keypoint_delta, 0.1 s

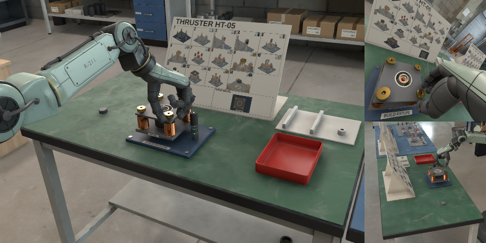R -56 456 898, 0 100 -1, 88 0 48, 34, tips 19 32 148, 28 88 151, 8 81 150, -13 48 80. Base. Camera 565, -2 47 88, 100 5 0

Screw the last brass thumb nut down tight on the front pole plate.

R495499504519500502480500503t500500500i503487497m500500500r500500499
